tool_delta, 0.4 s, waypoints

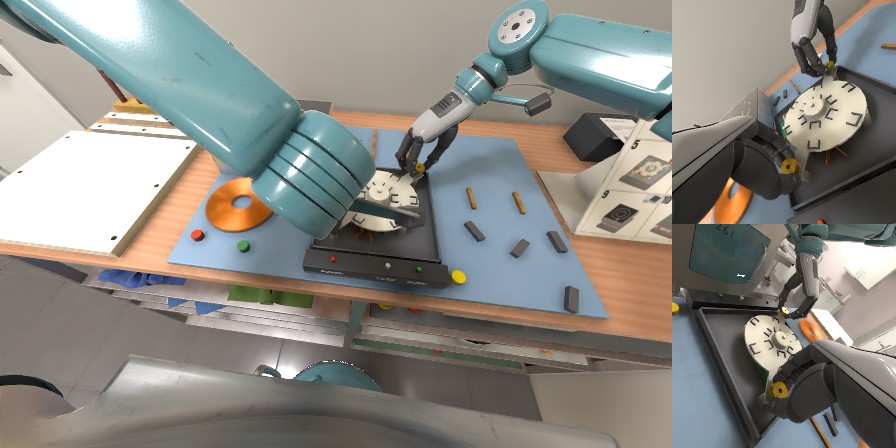R 171 310 361, 1 100 0, -96 1 -27, 19, tips 14 30 124, 25 63 126, 6 64 125. L -5 309 226, 0 100 0, 5 0 -100, 19, tips 15 -30 124, 24 -64 125, 6 -63 125. Base. Camera 390, 0 82 57, 100 0 0

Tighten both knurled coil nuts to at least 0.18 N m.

R500500500499501594485t502511497i498493498m500495498 L501500500500500565485t501489497i499505499m501503499 B500500500
